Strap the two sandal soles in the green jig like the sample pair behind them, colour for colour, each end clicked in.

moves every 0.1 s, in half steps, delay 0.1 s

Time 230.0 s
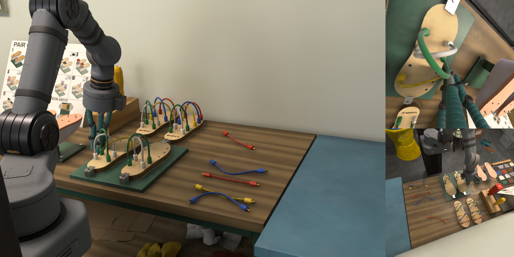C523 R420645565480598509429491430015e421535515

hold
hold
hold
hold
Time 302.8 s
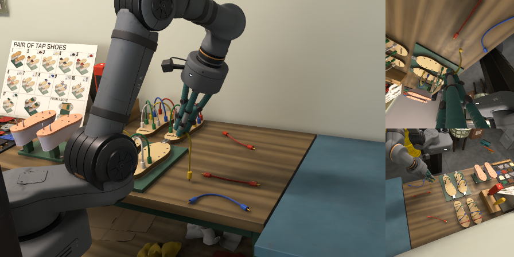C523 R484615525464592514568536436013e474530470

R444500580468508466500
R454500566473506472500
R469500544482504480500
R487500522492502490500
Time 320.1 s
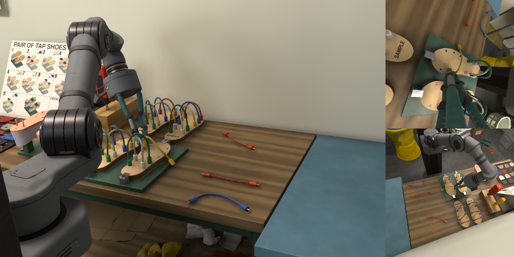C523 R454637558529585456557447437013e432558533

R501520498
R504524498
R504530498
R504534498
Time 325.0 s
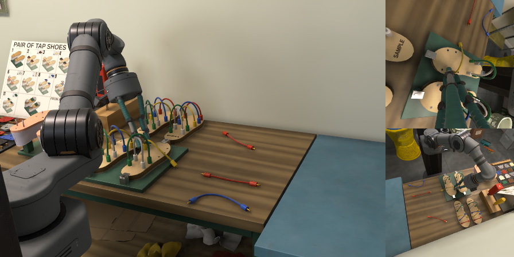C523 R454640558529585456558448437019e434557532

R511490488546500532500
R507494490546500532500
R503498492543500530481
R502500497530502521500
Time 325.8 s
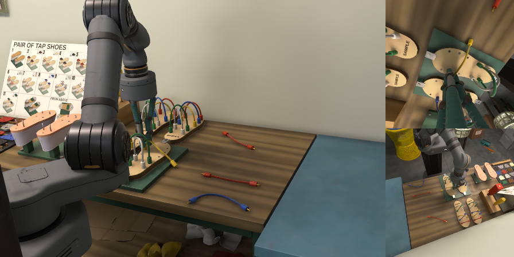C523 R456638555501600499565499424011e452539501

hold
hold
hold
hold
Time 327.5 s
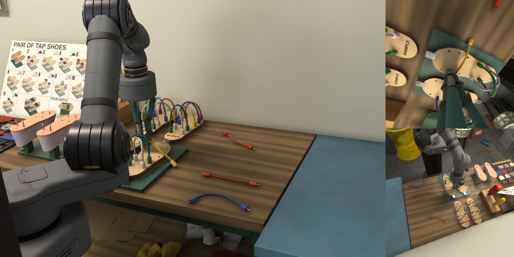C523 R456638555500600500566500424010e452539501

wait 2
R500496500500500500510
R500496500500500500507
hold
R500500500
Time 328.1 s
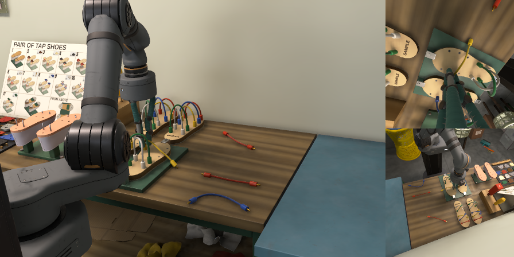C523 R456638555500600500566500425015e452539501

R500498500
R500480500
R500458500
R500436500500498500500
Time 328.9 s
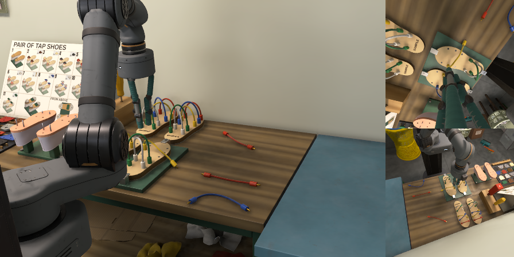C523 R457621554501600499571498430018e451534497

R533510474485438490500
R533528474482436490500
R534536475482436490500
R533538477481438492500
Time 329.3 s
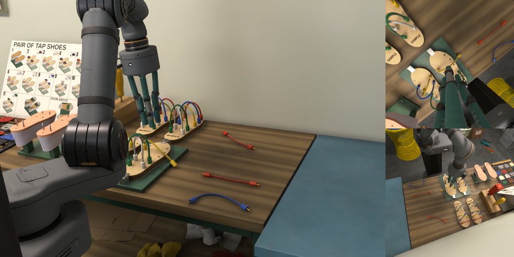C523 R464620549511599492594487469031e451534497

R532538476480438494500
R529540479479440495500
R525540481479442495500
R519534487482454497500
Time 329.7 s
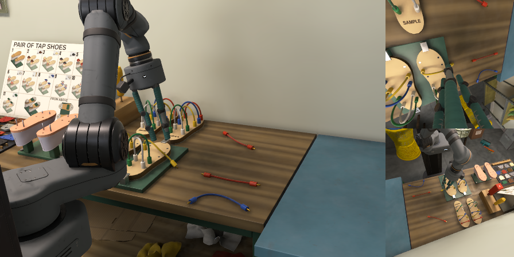C523 R471629544521597485597482517036e451536500

R511524491487470498500
R506512495493486500500
hold
R500500500500500500500
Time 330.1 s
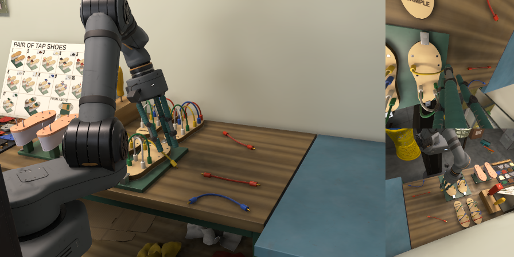C523 R474634542526595481589484543036e451538502

hold
hold
R504514498501500498497
R507528493501500498491
R511538491
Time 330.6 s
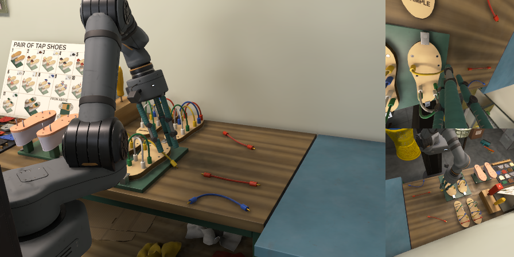C523 R475635541527595481589483543035e451538503

R511538491502500501493
R510532492
R506522495e509514497
R502512497e506510495
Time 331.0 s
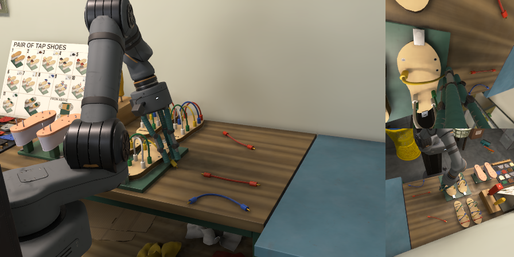C523 R477643539526595482589483543022e453540503

R501504498
R501504498500500500478
hold
hold
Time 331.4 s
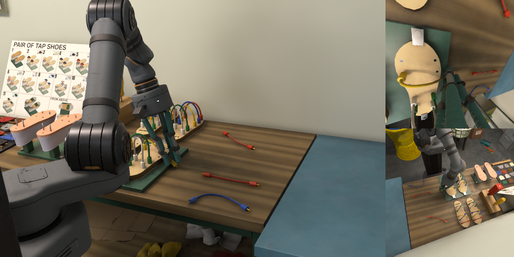C523 R477644539526595482589484543019e454542503

hold
hold
hold
hold
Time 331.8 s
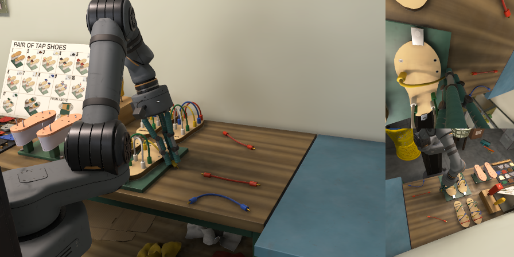C523 R477645539526595482589483543014e454542503

hold
hold
hold
R499488502505502503500
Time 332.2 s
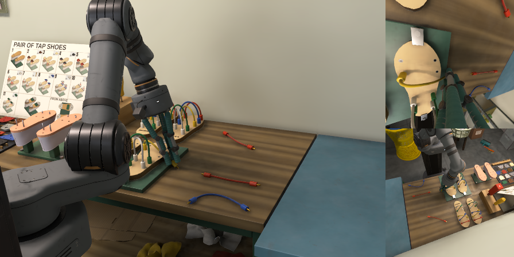C523 R477645539526595482589483543014e454542503

R499476502510504510500
R496468499521506522500
R494468498530510533500
R492470497534512538500
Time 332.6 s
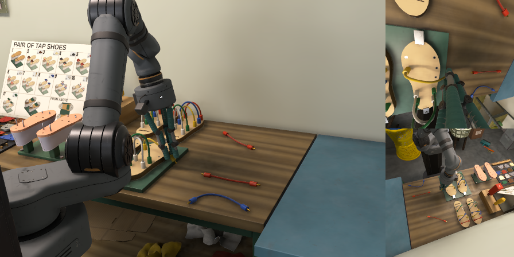C523 R477641539519598489591487539014e456538496

R490472500533512540500
R483476503533512540500
R478480504533512540500
R476484503532512542500
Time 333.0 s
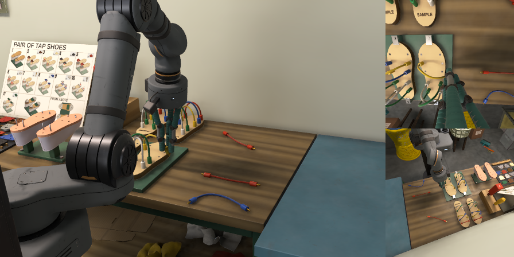C523 R474635539491599513596505529014e465533480

R478490504530512541500
R484502506523508530500
R489512505513504519500
R493512503
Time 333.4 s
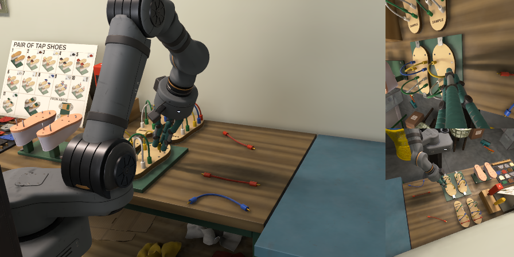C523 R470633540467587535594526524014e472534471

hold
hold
hold
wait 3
R500504500500500503500
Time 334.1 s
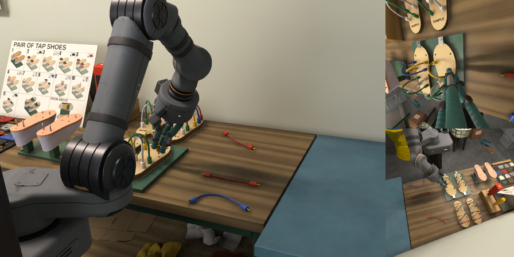C523 R469635540465586536593527524014e473535471

R500510500
R500512500500500503500
R500510500
R500512500
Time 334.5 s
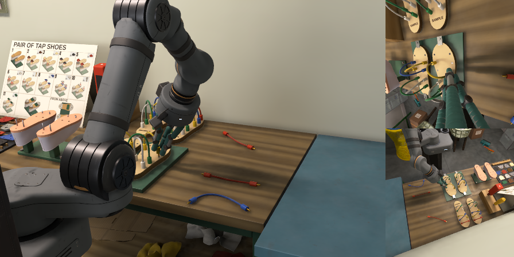C523 R469637540463586537593529524014e474536472

R500516500
R499522502
R498526503
R499530502
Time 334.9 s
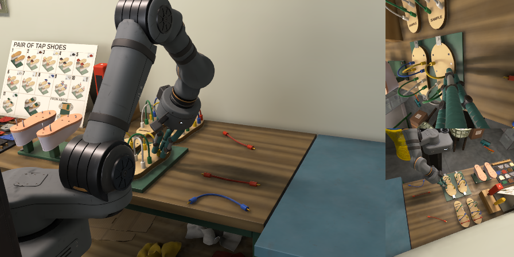C523 R469638540463585537592530524014e475537473

R497534501
R497530501
R499530502495500497500
hold
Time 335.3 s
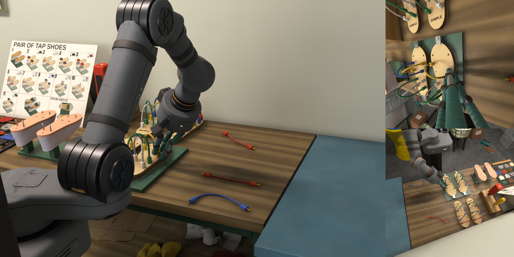C523 R469639540463584539592530524014e476538473

hold
R499518502
R500506500
R500502500
R500498500
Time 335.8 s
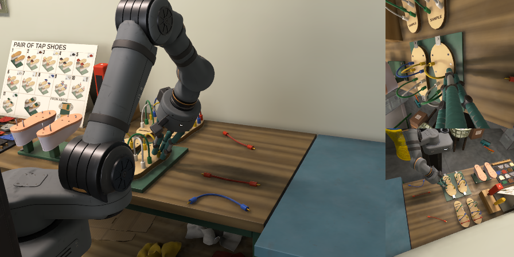C523 R469639540463585538592529524014e475538473

hold
hold
R501498498500500500510
R501498498500500500506
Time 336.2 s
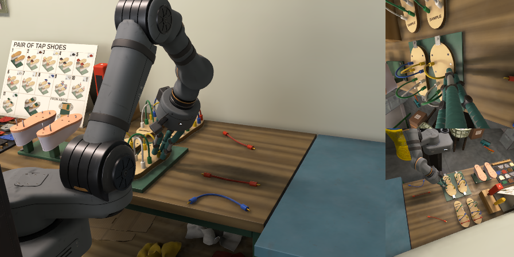C523 R469639540464586537593529524014e475537473

hold
hold
R502492497497500498503
R508476489492500494500
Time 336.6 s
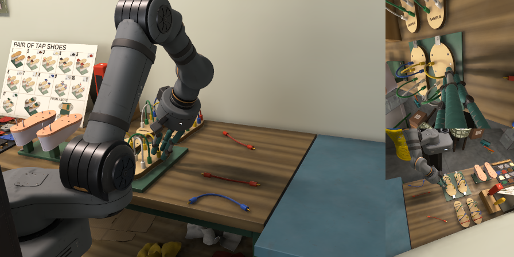C523 R469639540464586537593529524020e475537472

R524470473480500486512
R543474452466502476500
R558484438456504469509
R563494434452504464500
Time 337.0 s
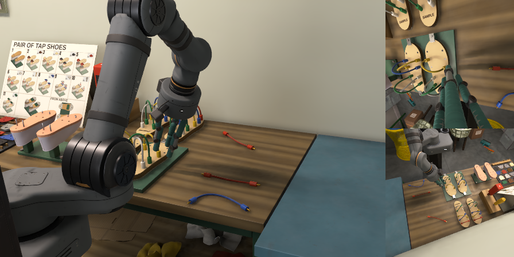C523 R474633534473593525595523520032e471533471

R566504434450504463500
R566512434450504463500
R564516432450502463500
R564516432451502461500
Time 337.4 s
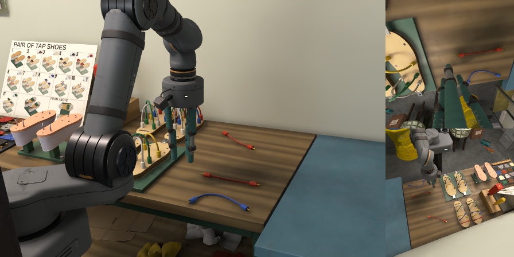C523 R488633520498600491599503513036e468532478

R564516432451504461500
R564516432451502461500e501542562
R564518432453502460500
R562518431454502461500
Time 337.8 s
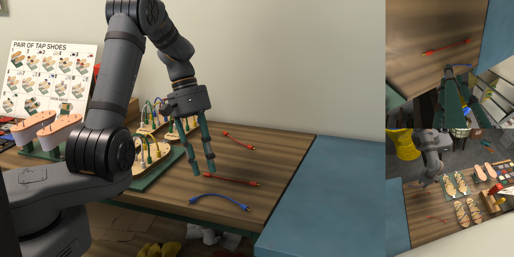C523 R500636507520590462598484513036e467538491

R553516442460500467500
R541512455469500474500
R526506469481500482500
hold
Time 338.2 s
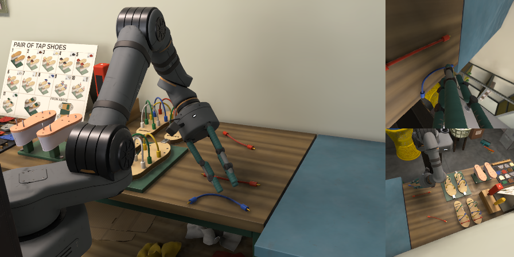C523 R513640493541565436591463521036e469548502

R502502497497500498500
hold
hold
hold
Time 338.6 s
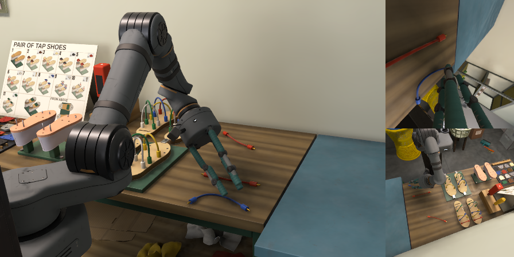C523 R515640491543560433589461522036e470550504

R509510484499498502495
R520520468499494502489
R525526461
R520524468500498500493
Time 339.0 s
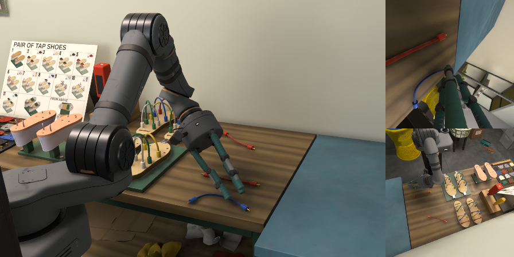C523 R517642488544560434589461525029e471551503

R510520482
R503516495
hold
hold
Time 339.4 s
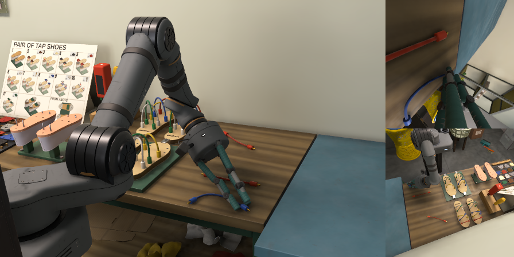C523 R519646484545560434589461525022e474553502

R500506500500500500490
R500506500500500500490
R500504500500500500481
hold
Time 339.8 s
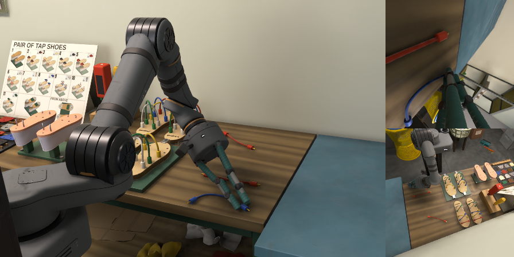C523 R519647484546559434588461526016e474553502

hold
hold
hold
hold
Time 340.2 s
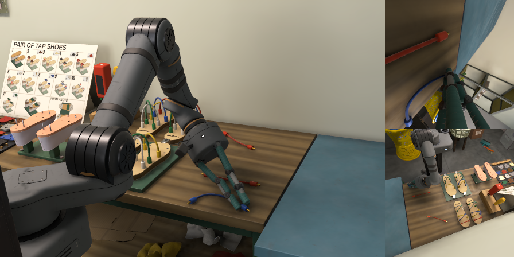C523 R519647484546559434588461526014e474553502

hold
hold
R499480502500500503500
R494454505504498505500
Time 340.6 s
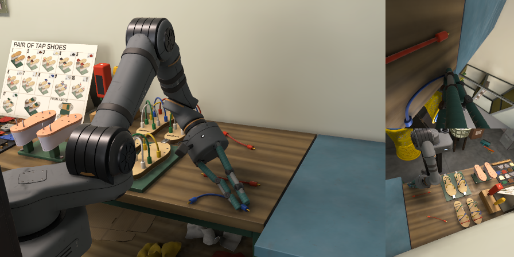C523 R519646484545560434588461526014e474553502

R485428514510498507500
R480410522515498510500
R477402526516500511500
R476402527516500511500
